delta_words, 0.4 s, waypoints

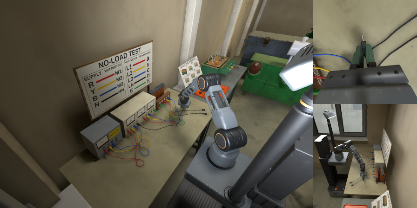R 260 839 1021, 17 93 33, 87 1 -49, 11. Base. Camera 872, 1 62 78, 100 -2 0

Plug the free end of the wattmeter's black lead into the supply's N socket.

R right 15 up 47 near 60 ccw 8 close 11 B500500500
